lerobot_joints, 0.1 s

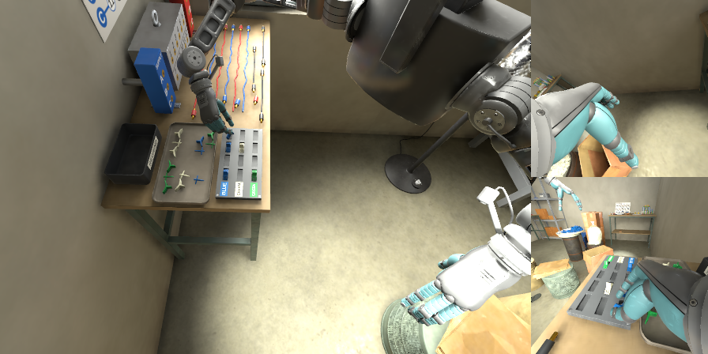R joints 82 74 -99 102 137 -53 -33, 449 -253 46, -39 40 -83, 67 74 4, 11, tips 14 27 124, 15 62 125, 6 43 74, -10 40 65. L joints -11 70 33 133 69 -87 30, 424 394 187, 0 0 -100, -100 0 0, 96, tips 15 12 123, 21 -106 124, 4 -106 125, -13 -107 122. Torso joints 260. Camera 731 234 700, -35 -36 -87, -78 62 5
{"right_j1.pos": 82.5, "right_j2.pos": 74.5, "right_j3.pos": -99.5, "right_j4.pos": 102.4, "right_j5.pos": 136.6, "right_j6.pos": -52.6, "right_j7.pos": -33.1, "right_grip.pos": 12, "right_thumb_x.pos": 13.9, "right_thumb_y.pos": 26.6, "right_thumb_z.pos": 124.4, "right_index_x.pos": 15.4, "right_index_y.pos": 62.3, "right_index_z.pos": 125.3, "right_middle_x.pos": 6.1, "right_middle_y.pos": 43.3, "right_middle_z.pos": 73.6, "right_ring_x.pos": -9.7, "right_ring_y.pos": 40.2, "right_ring_z.pos": 65.4, "left_j1.pos": -10.9, "left_j2.pos": 69.9, "left_j3.pos": 32.7, "left_j4.pos": 132.6, "left_j5.pos": 68.8, "left_j6.pos": -86.9, "left_j7.pos": 29.9, "left_grip.pos": 100, "left_thumb_x.pos": 15.0, "left_thumb_y.pos": 12.0, "left_thumb_z.pos": 123.1, "left_index_x.pos": 21.1, "left_index_y.pos": -105.6, "left_index_z.pos": 124.2, "left_middle_x.pos": 4.0, "left_middle_y.pos": -106.2, "left_middle_z.pos": 125.3, "left_ring_x.pos": -12.6, "left_ring_y.pos": -106.9, "left_ring_z.pos": 121.5, "t1.pos": 260.2}

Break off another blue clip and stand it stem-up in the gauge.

{"right_j1.pos": 85.8, "right_j2.pos": 77.2, "right_j3.pos": -99.5, "right_j4.pos": 108.4, "right_j5.pos": 127.4, "right_j6.pos": -49.6, "right_j7.pos": -26.8, "right_grip.pos": 6, "right_thumb_x.pos": 15.2, "right_thumb_y.pos": 31.7, "right_thumb_z.pos": 123.9, "right_index_x.pos": 15.2, "right_index_y.pos": 61.9, "right_index_z.pos": 125.2, "right_middle_x.pos": 5.7, "right_middle_y.pos": 43.4, "right_middle_z.pos": 74.1, "right_ring_x.pos": -9.8, "right_ring_y.pos": 39.9, "right_ring_z.pos": 65.5, "left_j1.pos": -10.9, "left_j2.pos": 69.8, "left_j3.pos": 32.7, "left_j4.pos": 132.6, "left_j5.pos": 68.8, "left_j6.pos": -87.0, "left_j7.pos": 29.8, "left_grip.pos": 100, "left_thumb_x.pos": 15.0, "left_thumb_y.pos": 12.0, "left_thumb_z.pos": 123.1, "left_index_x.pos": 21.1, "left_index_y.pos": -105.6, "left_index_z.pos": 124.2, "left_middle_x.pos": 4.0, "left_middle_y.pos": -106.2, "left_middle_z.pos": 125.3, "left_ring_x.pos": -12.6, "left_ring_y.pos": -106.9, "left_ring_z.pos": 121.5, "t1.pos": 260.2}
